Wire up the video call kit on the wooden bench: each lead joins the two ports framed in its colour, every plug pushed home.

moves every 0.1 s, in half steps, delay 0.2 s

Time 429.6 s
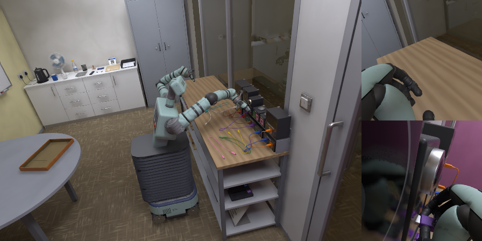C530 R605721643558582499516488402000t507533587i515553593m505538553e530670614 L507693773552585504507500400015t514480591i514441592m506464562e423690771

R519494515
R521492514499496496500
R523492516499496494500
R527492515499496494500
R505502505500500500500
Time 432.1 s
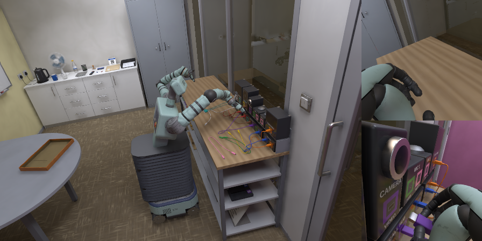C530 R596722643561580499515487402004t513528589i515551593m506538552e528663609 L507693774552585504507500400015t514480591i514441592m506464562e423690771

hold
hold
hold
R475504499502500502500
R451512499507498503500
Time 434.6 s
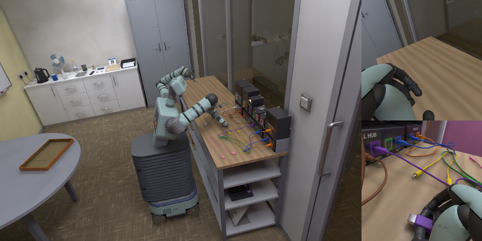C530 R562754653557582510517499402004t512528589i515550593m506538553e530673616 L507693774552585504507500400015t514480591i514441592m506464562e423690771

Rt500498500i499502500
Rt500497500i500502500
Rt500494500i499507499m500500501
Rt501491502i499510499m500499506
Rt502491502i499509499m500498507
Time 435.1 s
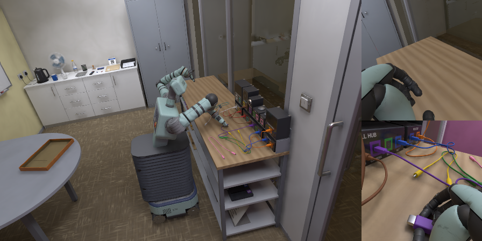C530 R562754653557582510517499402008t512525589i515553593m506538553e530673616 L507693774552585504507500400015t514480591i514441592m506464562e423690771

Rt502492501i499506499m500499506
Ri500500499m500500504
Rt500502499i500497499
R500496498t500509498i501492498m499500500
Rt501514497i502489496m500500497
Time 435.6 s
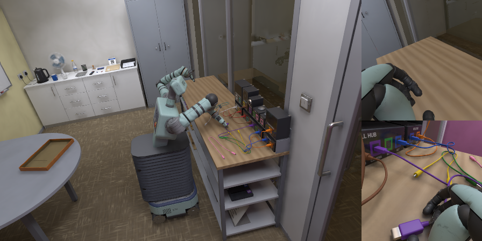C530 R562754653557582510517499402022t514514590i514562591m506537561e530674616 L507693774552585504507500400015t514480591i514441592m506464562e423690771

R497496496t501515496i502488495
R491496496t501513496i502490496m500500497
R485496497t499492502i498509504m500500502e504506497
R483496495t499488504i498512506m500501503
R485498495t499489504i498510504
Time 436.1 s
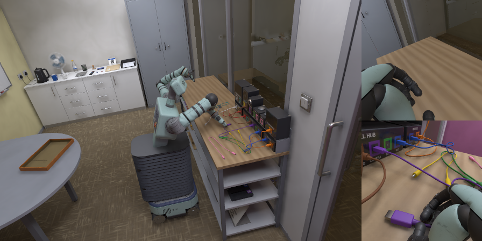C530 R561754653557582510518499402000t515532586i516548586m505537558e530673616 L507693774552585504507500400015t514480591i514441592m506464562e423690771

R491498496m500500503
Rm500499502
hold
hold
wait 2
R500498500
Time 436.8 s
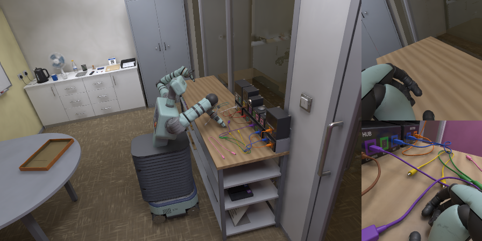C530 R559754652557582510517499402016t514520591i514559591m505537563e531673615 L507693774552585504507500400015t514480591i514441592m506464562e423690771

hold
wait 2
R499478496502490500500
R499460496502480500500
R500456498500472500500
R502460498500464500500
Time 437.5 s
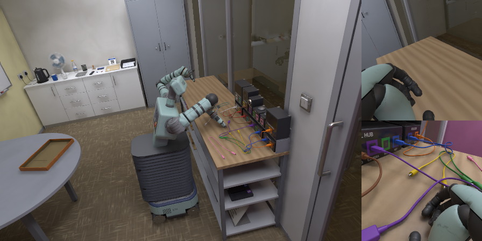C530 R559752652556582512521500402016t514520591i514559591m505537563e530672614 L507693774552585504507500400015t514480591i514441592m506464562e423690771

R506472497500458500500
R509486496500456500500
R512492498500456500500
R510492498502456500500
R508490499502454500500
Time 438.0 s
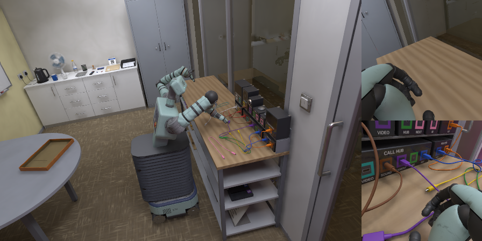C530 R560744653550582529550500413016t514520591i514560591m505537563e530663603 L507693774552585504507500400015t514480591i514441592m506464562e423690771

R510490498500454500500
R509490496500456500500
R510492498502458500500
R508494499502466500500
R506494497502476500500
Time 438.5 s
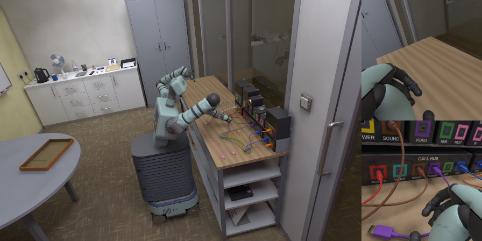C530 R563742653531582548584500446016t514520591i514560591m505537563e531662588 L507693774552585504507500400015t514480591i514441592m506464562e423690771

R502494498502488500500
hold
hold
R502506510500500500500
R508516523
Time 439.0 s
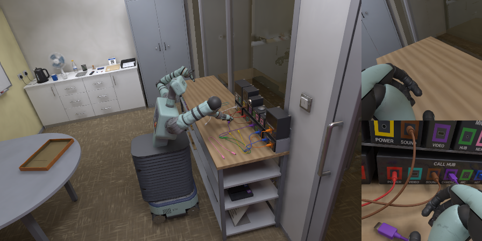C530 R564742654521581554593500463016t514520591i514560591m505537563e532663579 L507693774552585504507500400015t514480591i514441592m506464562e423690771

R512522532
R513526536
R510528531
R508526521500500498500
R504522511
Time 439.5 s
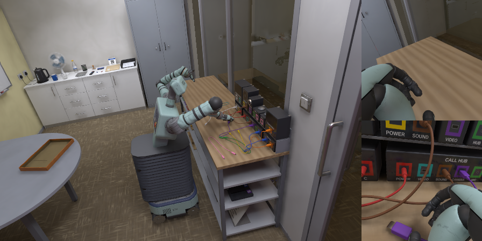C530 R567747660521581554593501463016t514520591i514560591m505537563e534668587 L507693774552585504507500400015t514480591i514441592m506464562e423690771

R500518502
R498512498
R498504498
hold
hold
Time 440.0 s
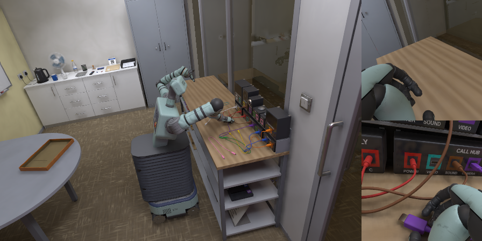C530 R568753664522581554593500463016t514520591i514560591m505537563e536673592 L507693774552585504507500400015t514480591i514441592m506464562e423690771

hold
Rt500503500i500497500
Rt501505500i501495500
hold
R500498498i501495500
Ri500495500
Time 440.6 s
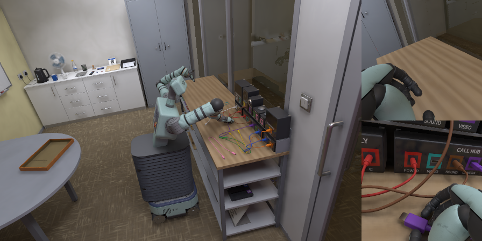C530 R568754664522581554593500463011t514523591i514556591m506536563e537673592 L507693774552585504507500400015t514480591i514441592m506464562e423690771

Rt500501500i500495500
Rt500502500i500495500
Rt500499500i500499500
Rt501513494i502488493m500500498
R498494498t503524484i505478482m500500497
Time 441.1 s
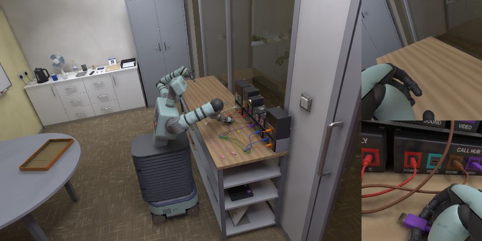C530 R568754664522581554593500463006t515525591i515551592m506536562e537673592 L507693774552585504507500400015t514480591i514441592m506464562e423690771

R495486497t505531476i508474474
R491476498m500500497
R481464497t505531474i508472473
R471456495t504530476i508472475m500500497
R464454495t503526480i507474479
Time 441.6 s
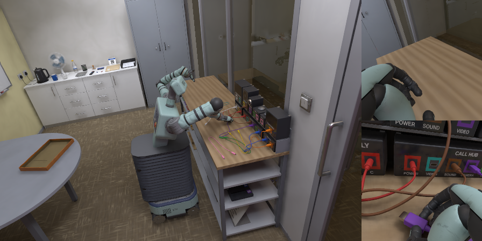C530 R567750664522581554593500463004t516527591i515551592m506537559e536671591 L507693774552585504507500400015t514480591i514441592m506464562e423690771

R464456495t502523484i506476482m500500497
R477472496t501519487i505479486
Rt500515490i504483489m500500498
Rm500500498
hold
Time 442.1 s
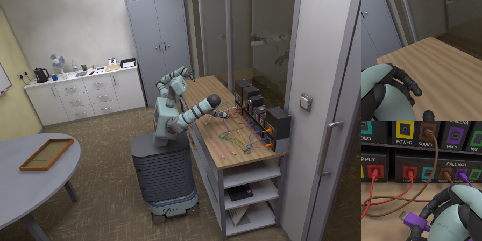C530 R560741663522581554593500463004t516527591i515551592m506537555e532663589 L507693774552585504507500400015t514480591i514441592m506464562e423690771

hold
R498468498500504500500m500501499
R498438498500508500500
R498416498500508500500
R500402498500510500500e463450487
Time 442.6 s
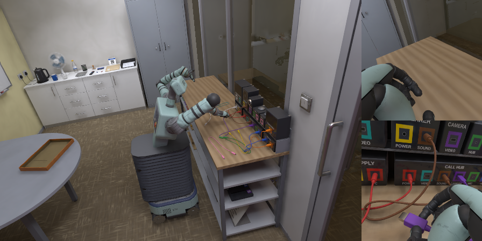C530 R560737663523581553592500461005t515526591i515550592m506537553e531662589 L507693774552585504507500400015t514480591i514441592m506464562e423690771

R500396498500512500500
R500396498498516500500
R503402495498530498500t501518490i504482488
R507414495498542498500t501521487i505479485e475474531
R511444492498550498500t502524484i506477481e485488550
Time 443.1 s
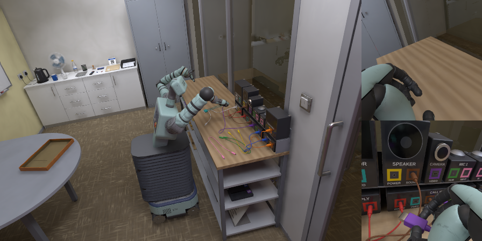C530 R560711663530582549586500449005t515526591i515550592m506538553e521648585 L507693774552585504507500400015t514480591i514441592m506464562e423690771

R514476489498556498500t503526481i506475478
R522496486498558498500t504529478i507473475
R529506480498554498500t505531475i508472472
R546520465498546498500t504531474
R562534452498538498500t504530474i508471471
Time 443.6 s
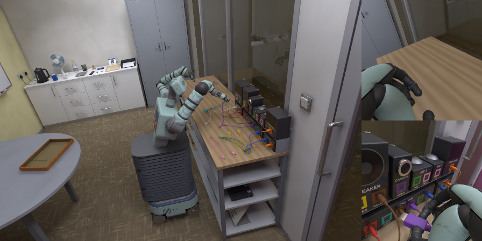C530 R566701660550583527550498414005t515527591i515550592m506538553e515644598 L507693774552585504507500400015t514480591i514441592m506464562e423690771

R569542446498526498500i508471471
R569544446500514500500
R562540454500508500500
R558534461500506498500
R552528472500504498500
